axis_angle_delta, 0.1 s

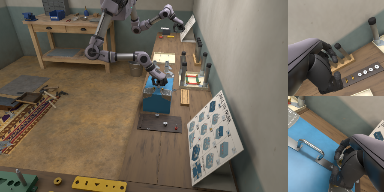R 337 -365 958, 0 0 -100, 100 -8 0, 7, tips 15 31 108, 22 62 109, 5 43 74, -11 40 66, -27 38 59. L 459 355 1119, 5 1 -100, -99 -9 -5, 11, tips 16 -28 108, 22 -65 110, 5 -43 74, -11 -40 66, -27 -38 59. Base. Camera 386 -1499 1623, -11 83 -55, 99 13 0

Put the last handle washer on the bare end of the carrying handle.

right position: 1.4 1.5 3.1; rotation: -0.26 -0.96 -0.01 0.4; thumb: 0.0 0.0 0.0; index: 0.0 -0.1 0.0; middle: 0.0 0.0 0.0; ring: 0.0 0.0 0.0; little: 0.0 -0.1 0.0
left position: -1.7 -2.1 -2.3; gripper: 1.1; thumb: 0.0 0.0 0.0; index: 0.0 -0.1 0.0; middle: 0.0 0.0 -0.1; ring: 0.0 0.0 0.0; little: 0.0 0.0 0.0
base: 0.0 0.0 0.0
